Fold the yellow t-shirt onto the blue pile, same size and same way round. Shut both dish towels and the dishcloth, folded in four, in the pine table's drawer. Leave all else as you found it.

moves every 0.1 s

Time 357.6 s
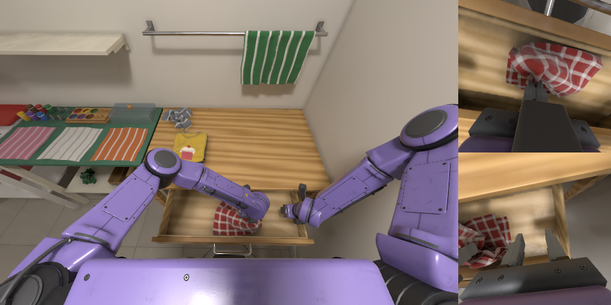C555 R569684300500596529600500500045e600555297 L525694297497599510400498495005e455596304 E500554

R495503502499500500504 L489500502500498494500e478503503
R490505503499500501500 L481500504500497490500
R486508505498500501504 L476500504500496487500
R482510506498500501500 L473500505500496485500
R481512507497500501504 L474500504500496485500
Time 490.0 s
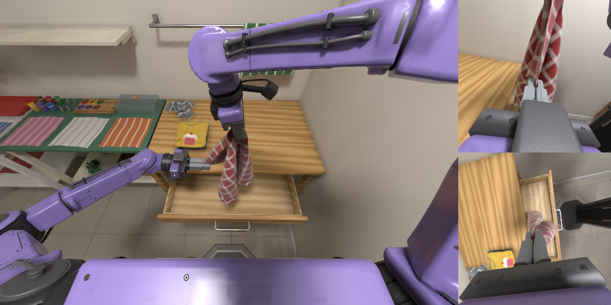C555 R511586324526597505500505400006e564512275 L485626325599512500500500400007e379600262 E500554

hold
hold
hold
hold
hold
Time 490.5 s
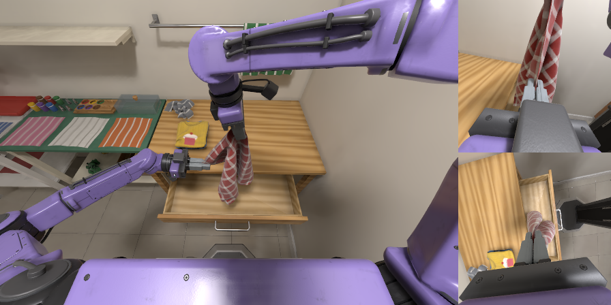C555 R511586324526597505500505400006e564512275 L485626325599512500500500400007e379600262 E500554

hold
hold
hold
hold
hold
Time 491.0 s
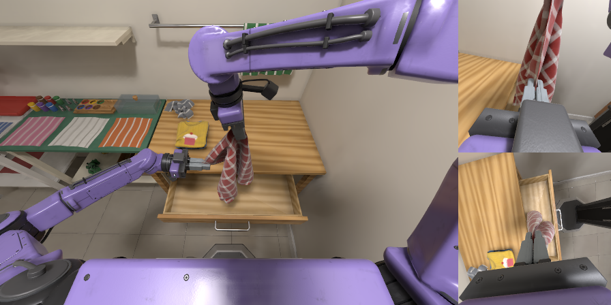C555 R511586324526597505500505400006e564512275 L485626325599512500500500400007e379600262 E500554

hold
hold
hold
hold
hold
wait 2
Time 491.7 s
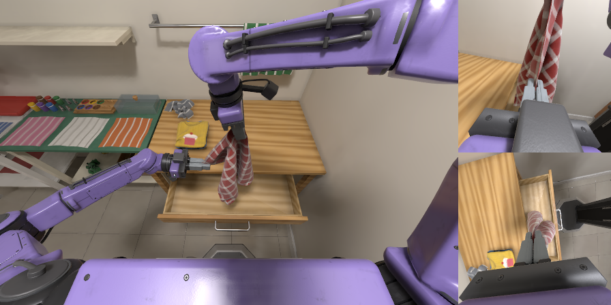C555 R511586324526597505500505400006e564512275 L485626325599512500500500400007e379600262 E500554

R500498501500500503500 L491498499500500504500
R499499501500500505500 L484493499500500508500
R497501500500500508500 L475484499500500514500
R496503500500500509500 L470478499500500518500
R494506499500500511500 L467472499500500520500
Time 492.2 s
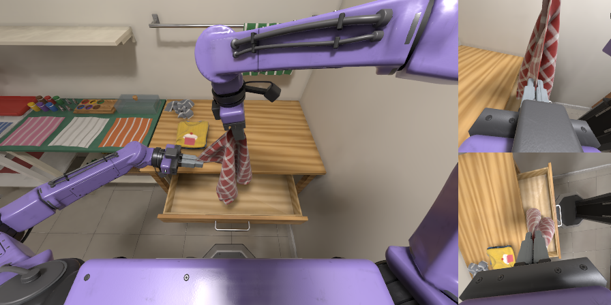C555 R510586324518598505500505400006e567512276 L478621324597526500500500400007e375593260 E500554

R492508500501500511500 L468469499500500521500
R490511500501499511500 L471467500500500521500
R489513500500499511500e515508509 L476465500500500521500
R488514500500499512500e516509511 L480464500500500521500
R487515500500499513500 L484463500500500521500e501489506
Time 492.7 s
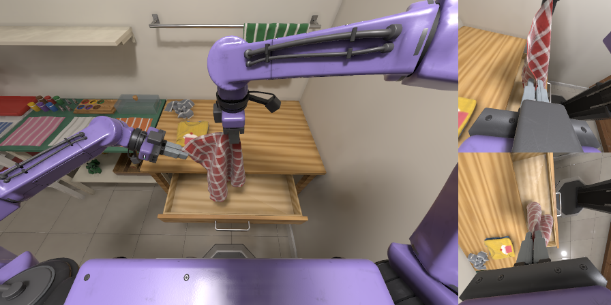C555 R506591325503600505500505400006e573515278 L467608324585553501501500400007e372581256 E500555

R485517501500499514500 L487461501500501522500
R482519501500499515500 L490460501500501522500
R478521502500500516500 L491458503500501522500
R475522503500499517500 L491457504500500521500
R472524505500499517500 L492455505500500521500
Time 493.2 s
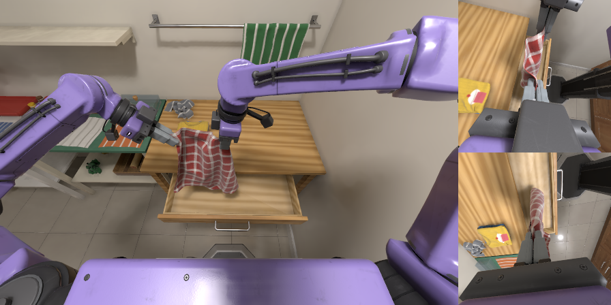C555 R497599325482598505500505400006e578520283 L463591325566575500500500400007e374577264 E500554

R471526505500499516500 L493454505500500521500
R474523504500500514500 L495460504500500518500
R480518503500500511500 L497468504500500514500
R488511502 L498481502
R494505501 L499490501500500504500
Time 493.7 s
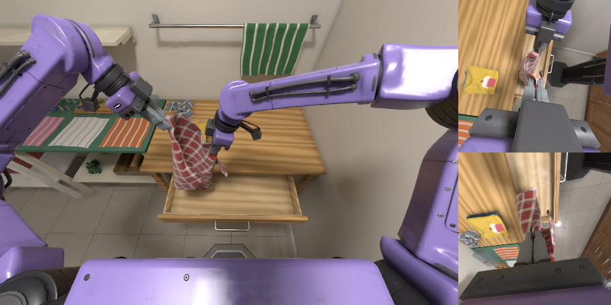C555 R489607327467594505500505400006e578526289 L461578327549587500500500400007e380569275 E500554

hold
R499500500500500501500
hold
hold
R500500500500500500517
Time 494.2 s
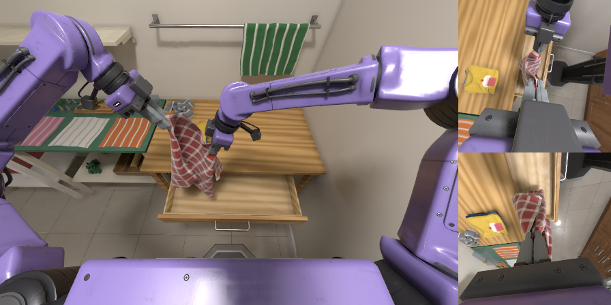C555 R488607327466594505500505400008e578526290 L461577327548588500501500400007e380568276 E500554

hold
R500500499500500500526
hold
hold
hold
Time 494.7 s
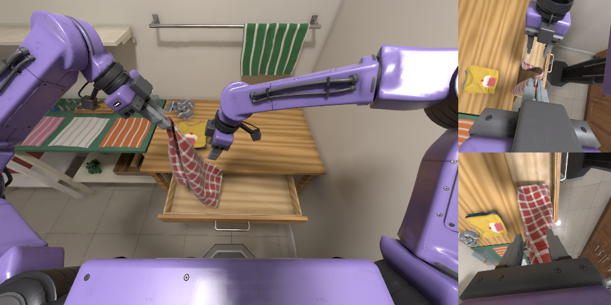C555 R489607327466594505500505400047e578526290 L461577327548588500500500400007e380568276 E500554

hold
hold
hold
R506496500 L498497499498497500500
R513491500500500501500 L496494500496493500500
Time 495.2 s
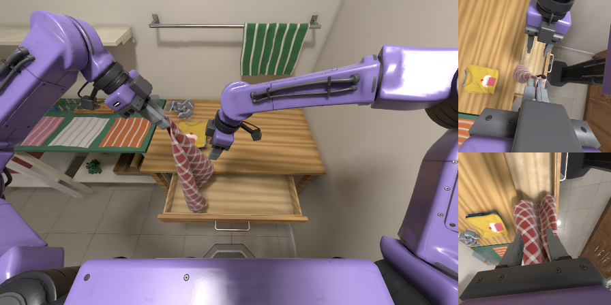C555 R489607327466594505500505400047e579526290 L461577327548588500502499400007e380568275 E500554

R521486500500500502500 L494490500493487500500e499497498
R526483499500500504500 L492488499491483500500
R524485500500499504500 L492487499489481500500
R520489500500499504500 L491488500489480500500
R513495500499499504500 L492490500488480500500
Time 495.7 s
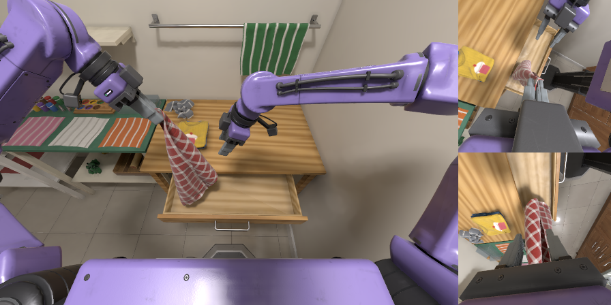C555 R498601327461592505500505400047e589526286 L457572327548587500526486404007e379565274 E500554

R508499500499500504500 L492491500489480501500
R505501500498500505500 L493491500488479501500
R504502500499500505500 L494491500489479500500
R504502500499500506500 L494492500489479500500
R504503500499500505500 L495493500489480500500
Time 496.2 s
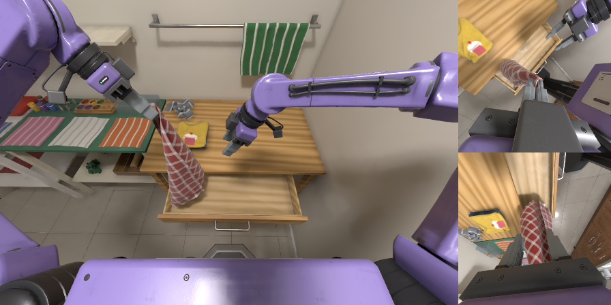C555 R500602327454589503500504400047e595529285 L455569327548588501552472419007e379562272 E500554

R503503500498500505500 L494493500489480500500e500496499
R502504500498500505500e512512503 L495494500488480500500
R502504500499500505500 L495494500488479500500
R501505500499500505500 L495494500488479500500
R501505500499500505500 L495494500489479500500
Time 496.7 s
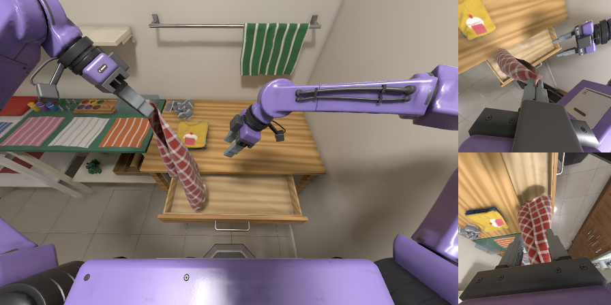C555 R501603327448586501500502400047e600534286 L452567327548588500572461443007e379560271 E500554

R500505499499500505500 L495493499489480500500
R500505499499500505500 L495494499489480500500
R499505500499500505500 L495494500489480500500
R499505500499500505500 L495494500488480499500
R499506500499500505500 L495493500488480499500
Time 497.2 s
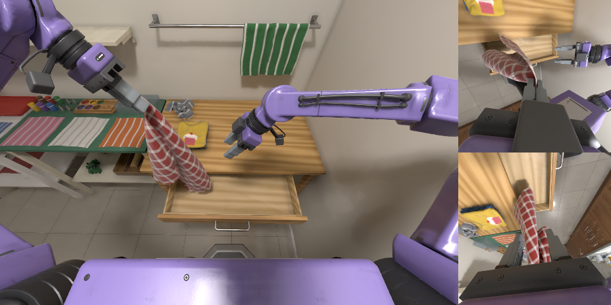C555 R501606327442582500500500400047e603538287 L450564327548587500584453473007e379558270 E500554

R498507500500500505500 L494493500488480499500
R498508500500500505500 L494493500488480499500
R497508499500500504500 L494493500489480499500e499498497
R497508499500500504500 L494494500489479498500e499500498
R497508500500500504500 L495494500489479499500
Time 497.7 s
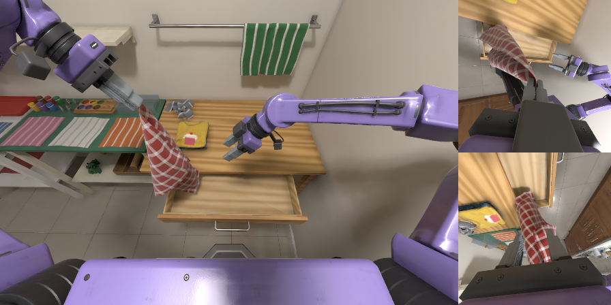C555 R500609327437578500500500400047e604541288 L448561327550587500586450506007e378556268 E500554

R497508500500500505500 L495495499488480498500
R497508500500500505500 L495495499488480499500
R498508500500500505500 L496496500488480498500
R498507500500500504500 L496497500488480499500
R498507500500500504500 L496498500488480499500
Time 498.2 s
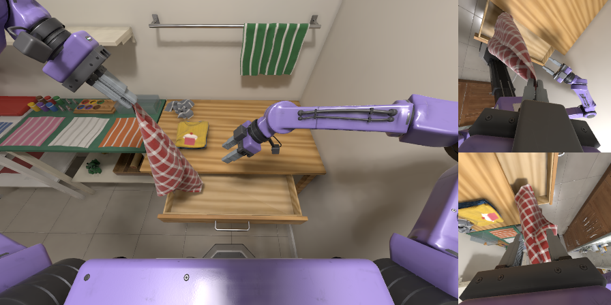C555 R499612327432574500500500400047e606546289 L446560327552585500579452538007e378555267 E500554

R497506500 L496500500488480500500
R497506500500500503500 L497500500488480500500
R498505500500500503500 L497500500488480500500
R498505500500500503500 L497499500488480500500
R498505500500500503500 L497500500488480500500
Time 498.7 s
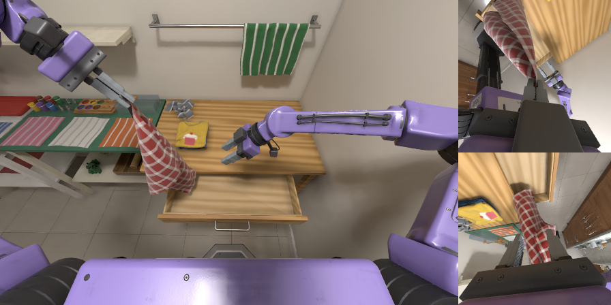C555 R498614327429571500500500400047e607549290 L445560327552585500564461566007e377554265 E500554

R497506499500500503500 L498500500487480500500
R497505500500500503500 L498500499487480500500
R497505500501500503500 L498500500488480500500e500500500
R498504500501500503500 L498499500488480500500
R498504500500500503500 L498500500488481500500
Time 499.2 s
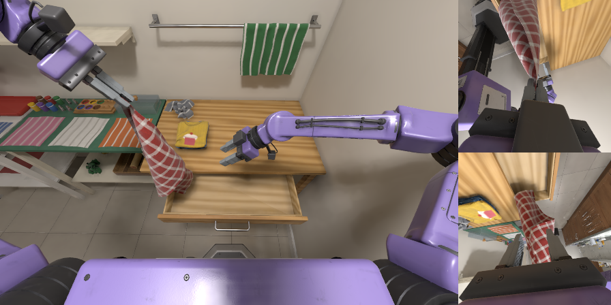C555 R497616327426568500500500400047e607552291 L444560327552585500542474587007e377554264 E500554

R498503499500500503500 L498499499490484500500
R499503499 L499500499492487500500
hold
hold
R500500500
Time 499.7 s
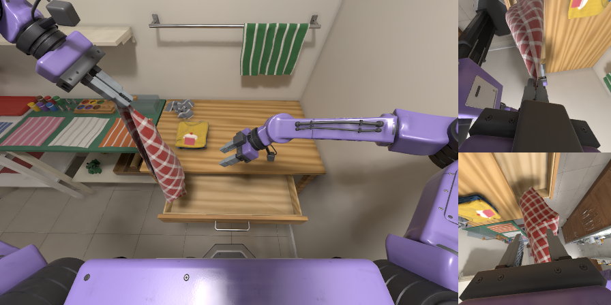C555 R496617327425566500500500400047e608553291 L443560327552585500529482594007e377553263 E500554

hold
hold
hold
hold
hold
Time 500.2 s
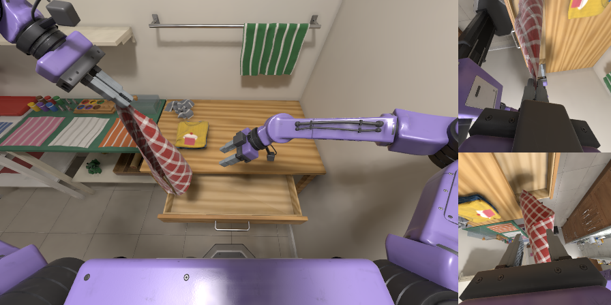C555 R496617327425566500500500400047e608554291 L443560327552585500529482594007e377553263 E500554

hold
hold
hold
hold
hold
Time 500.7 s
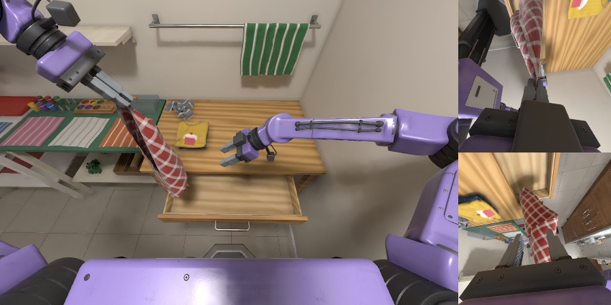C555 R496617327425566500500500400047e608553291 L443560327552585500529482594007e377553263 E500554

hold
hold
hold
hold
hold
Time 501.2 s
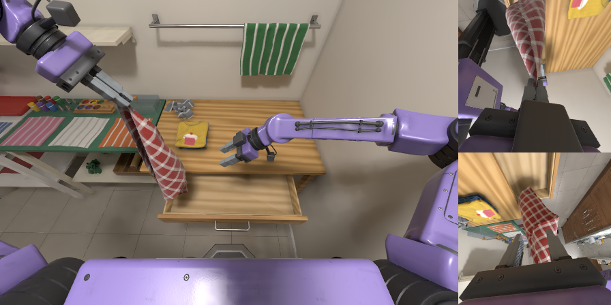C555 R496617327425566500500500400047e608553291 L443560327552585500529482594007e377553263 E500554

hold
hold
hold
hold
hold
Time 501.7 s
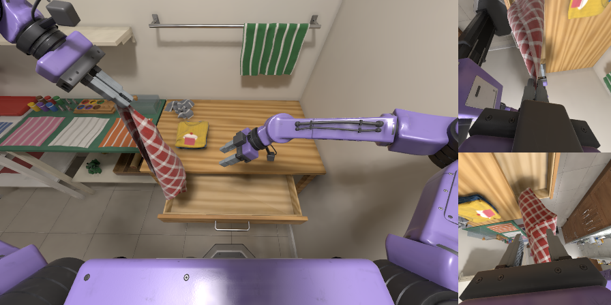C555 R496617327425566500500500400047e608553291 L443560327552585500529482594007e377553263 E500554

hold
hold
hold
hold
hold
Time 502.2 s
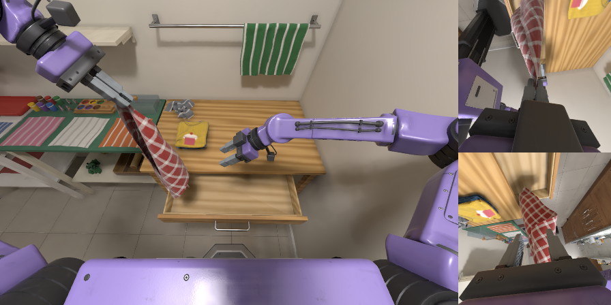C555 R496617327425566500500500400047e608553291 L443560327552585500529482594007e377553263 E500554

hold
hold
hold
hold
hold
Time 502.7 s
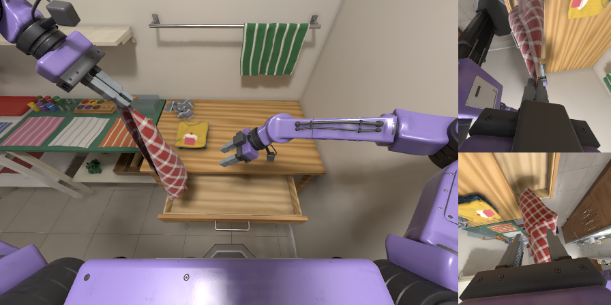C555 R496617327425566500500500400047e608553291 L443560327552585500529482594007e377553263 E500554

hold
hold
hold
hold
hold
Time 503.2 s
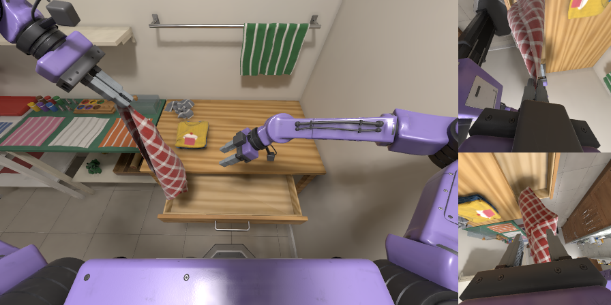C555 R496617327425566500500500400047e608553291 L443560327552585500529482594007e377553263 E500554

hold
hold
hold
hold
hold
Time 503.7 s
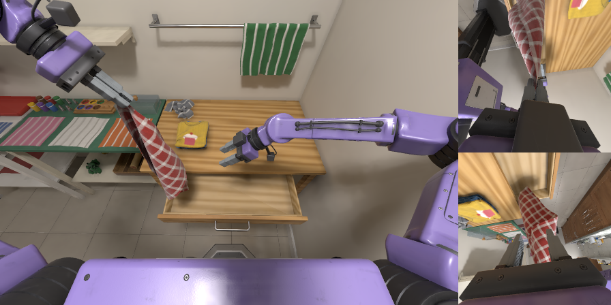C555 R496617327425566500500500400047e608553291 L443560327552585500529482594007e377553263 E500554

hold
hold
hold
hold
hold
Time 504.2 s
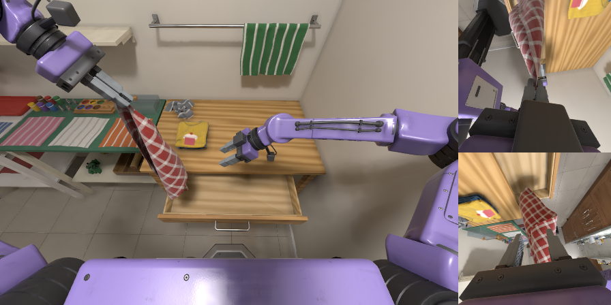C555 R496617327425566500500500400047e608553291 L443560327552585500529482594007e377553263 E500554

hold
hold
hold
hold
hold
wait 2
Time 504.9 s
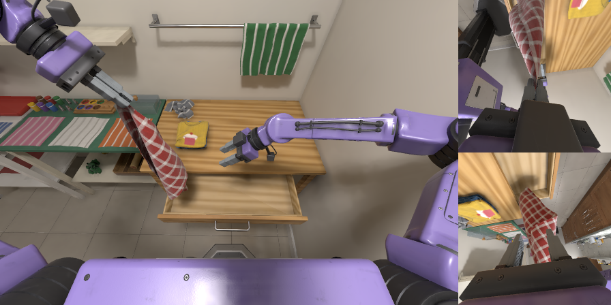C555 R496617327425566500500500400047e608553291 L443560327552585500529482594007e377553263 E500554

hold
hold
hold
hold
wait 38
R499501500500500501500 L500499500501503501500
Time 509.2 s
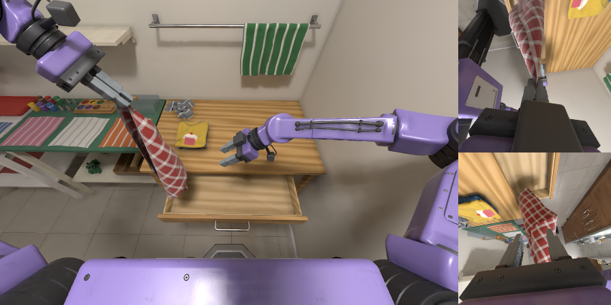C555 R496617327425566500500500400047e608553291 L443560327552585500529482594007e377553263 E500554

R498503499500500502500 L501499501502507502500
R497505499500500504500 L502499501503513503500
R497506498500500504500 L503500502504517503500
R496507498500500505500 L503500502505520503500
R496507498500500505500 L502500502505521504500
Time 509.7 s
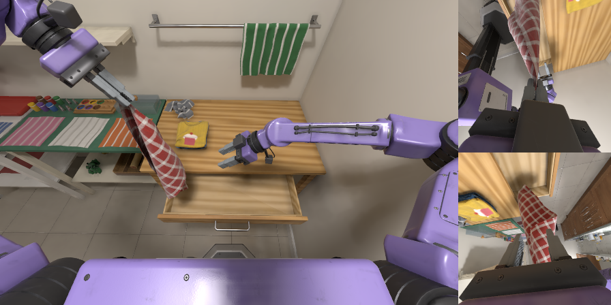C555 R495619326422562500500500400047e609557291 L444560327548587494548479585007e379551266 E500554

R495507498500500505500 L502500501506521504500
R496507498500500505500 L502500501506521504500
R496506498500500506500 L502500501506521504500e509497514
R496506498500500506500 L502500502505521504500
R496506498500500506500 L502500502505521504500
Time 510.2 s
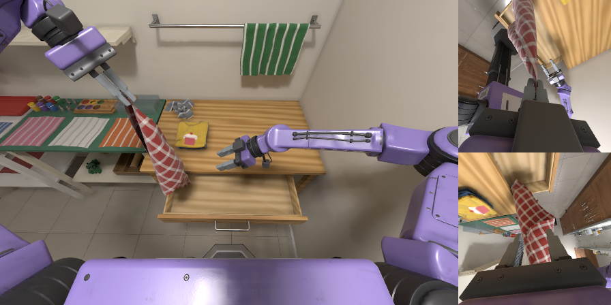C555 R493622326417556500500500400047e610563292 L445560328540591488572477566007e382549271 E500554

R496506498500500505500 L502500502505520504500
R495506498500500505500 L502500501505521504500
R495506498500500505500 L502500501506521504500
R495506498500500505500 L502499501506521504500
R496505498500500505500 L502499502506521504500
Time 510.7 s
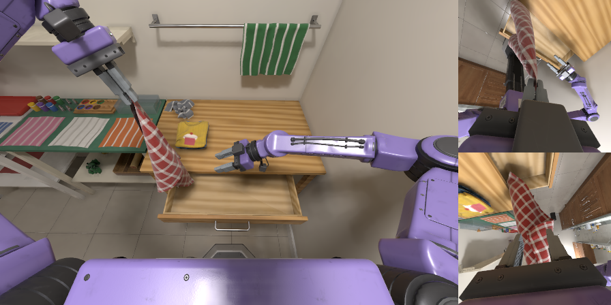C555 R491625325414550500500500400047e611569292 L446560329531594484589477540007e386547275 E500554

R496505498500500505500 L502500502505521504500
R496504498500501506500 L502500502505521503500
R496505498500501506500 L501500502505521503500
R496505498500500506500 L501500502505521502500
R496505498500500505500 L502500501505521502500e506494503
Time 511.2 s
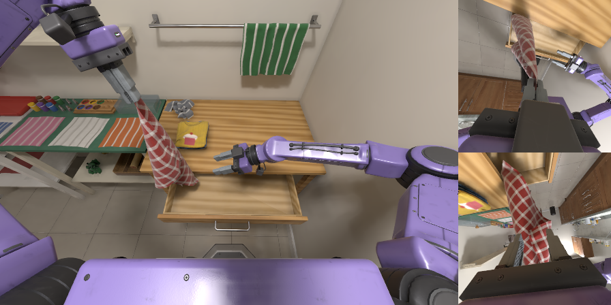C555 R489627324410543500500500400047e612577291 L446560330522596483597479510007e389545278 E500554

R496504498500500505500 L502500501505521501500
R495504498500500505500 L502500501505521501500e506490500
R495504498500500505500 L502499502505521501500
R495504498500500505500 L502499502505521501500e506489499
R496504498500500506500 L502500502504522501500
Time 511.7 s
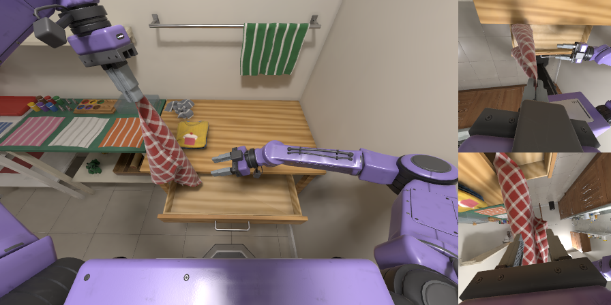C555 R487628324407537500500500400047e612584291 L447560330516597484596481480007e392542279 E500555

R496503498500500506500 L502500502504522501500e506490499
R496504498500500506500 L502500501504522501500
R496503498500500505500 L502499501505521501500e504491498
R495503498500500505500 L502500501505521501500
R495503498500500505500 L501500502505521501500e504492498
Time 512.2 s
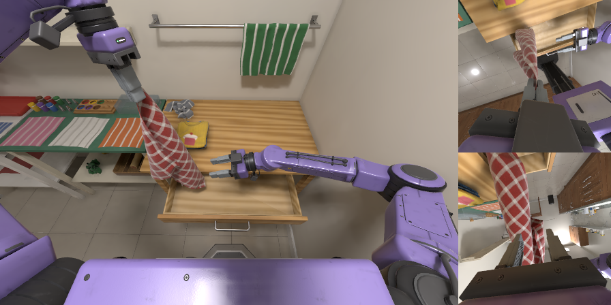C555 R485630323405530500500500400047e612591289 L448560331510599486586485450007e393539279 E500554

R495503498500500505500 L501500502505521501500
R496503498500500505500 L502499502505521501500
R496502498500500505500 L502500502505521501500e503497500
R497502498500500505500 L502500501504518501500
R497501499 L501500501503514501500
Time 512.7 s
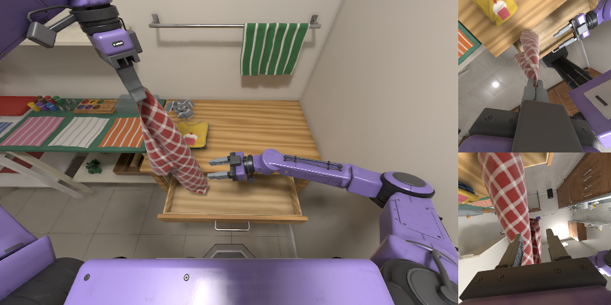C555 R484631322403523500500500400047e611598287 L448560332505599490568490428007e395537278 E500554

hold
hold
hold
hold
hold
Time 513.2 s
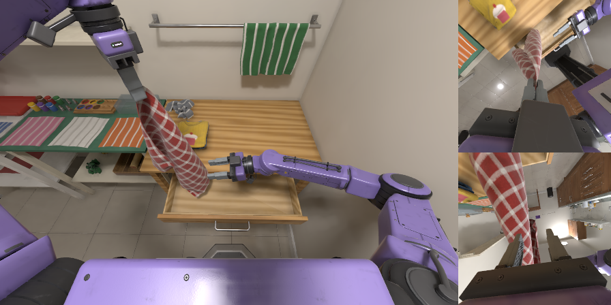C555 R483631322403522500500500400047e610599286 L448560332504600491565491424007e395537279 E500554

hold
hold
hold
hold
hold
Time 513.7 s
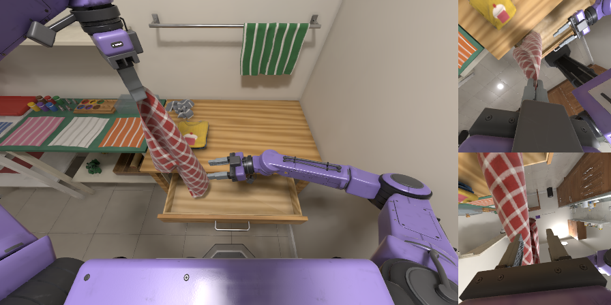C555 R483631322403522500500500400047e610599286 L448560332504600491565491424007e395537279 E500554

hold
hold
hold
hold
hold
